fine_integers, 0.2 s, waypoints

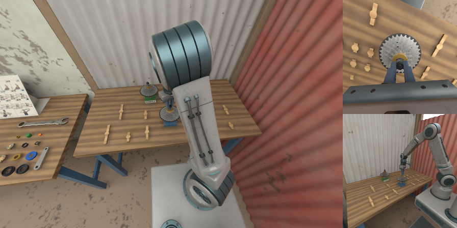R 490 93 173, 1 0 -100, -43 90 0, 16. Base. Head -7 52. Camera -2 142 732, 61 -7 -79, -12 -99 0
48983,9250,17310,-6961,30586,-59,1622,0,0,0,-1186,9135

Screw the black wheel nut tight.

48982,9161,17207,-7097,30556,-62,2722,14,0,0,-1178,9138
